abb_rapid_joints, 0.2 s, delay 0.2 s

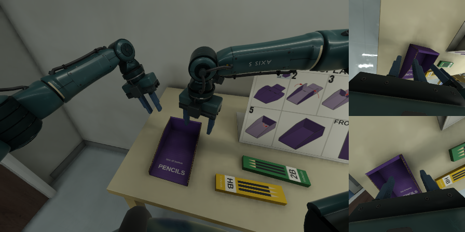R joints 114 41 -111 112 -80 82 -68, 427 -168 960, 6 -7 -100, -70 -72 1, 68. L joints 87 5 -75 54 101 -91 25, 538 -39 969, -19 -36 -91, -37 -84 40, 30. Torso joints 349. Base. Camera 112 -19 1287, 75 -17 -64, -22 -98 0
T_ROB_R: MoveAbsJ [114.0,40.7,-110.9,112.1,-79.8,81.7,-68.2], vmax, fine, tool0;
T_ROB_R: g_MoveTo 68.4;
T_ROB_L: MoveAbsJ [86.6,5.4,-74.7,53.8,100.7,-91.4,24.9], vmax, fine, tool0;
T_ROB_L: g_MoveTo 29.5;
Set_torso [349.4];
Set_base [0.0,0.0,0.0];

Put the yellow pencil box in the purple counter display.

T_ROB_R: MoveAbsJ [119.0,40.9,-114.0,122.3,-77.0,84.2,-32.5], vmax, fine, tool0;
T_ROB_L: MoveAbsJ [90.9,18.8,-78.9,66.0,97.4,-95.6,36.1], vmax, fine, tool0;
Set_torso [348.5];
Set_base [0.0,0.1,0.0];
